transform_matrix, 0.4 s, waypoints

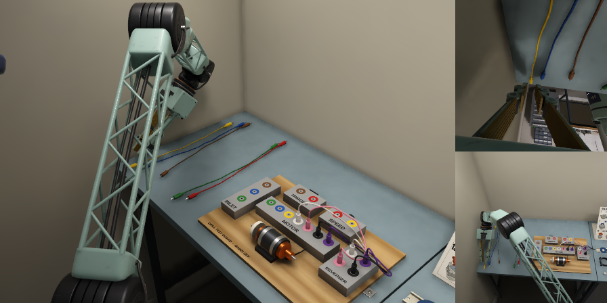R 684 -437 65, 3 75 -67, -100 3 -1, 24. Camera -551 133 897, 67 -51 -55, -62 -78 -4
matrix: -0.014 -1.000 0.028 0.684 -0.666 0.030 0.745 -0.437 -0.746 -0.008 -0.666 0.065; gripper: 0.024

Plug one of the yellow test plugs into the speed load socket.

matrix: -0.029 -0.999 0.041 0.687 -0.547 0.050 0.835 -0.413 -0.836 0.001 -0.548 0.026
